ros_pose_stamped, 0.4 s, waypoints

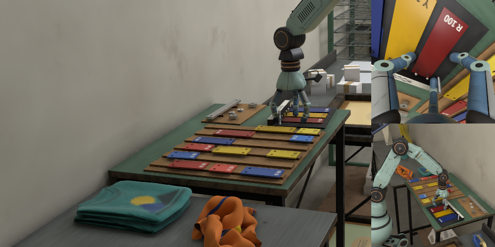R 399 -146 26, -1 0 -100, -8 100 0, 75, tips 0 -48 147, 39 24 146, -36 22 146. Base. Camera -178 1688 559, 45 -85 -27, -89 -45 -7
pose: {position: {x: 0.3990, y: -0.1465, z: 0.0264}, orientation: {x: 0.039, y: -0.999, z: 0.000, w: 0.006}}
gripper: {position: 0.0747}
thumb: {thumb_x: 0.0000, thumb_y: -0.0476, thumb_z: 0.1468}
index: {index_x: 0.0391, index_y: 0.0239, index_z: 0.1464}
middle: {middle_x: -0.0361, middle_y: 0.0225, middle_z: 0.1459}
base: {forward: 0.0000, left: 0.0000, turn_left: 0.000}

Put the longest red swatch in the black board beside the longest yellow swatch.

pose: {position: {x: 0.3991, y: -0.1451, z: 0.0288}, orientation: {x: 0.039, y: -0.999, z: 0.001, w: 0.006}}
gripper: {position: 0.0814}
thumb: {thumb_x: 0.0000, thumb_y: -0.0471, thumb_z: 0.1468}
index: {index_x: 0.0406, index_y: 0.0235, index_z: 0.1464}
middle: {middle_x: -0.0462, middle_y: 0.0254, middle_z: 0.1470}
base: {forward: 0.0000, left: -0.0002, turn_left: 0.000}
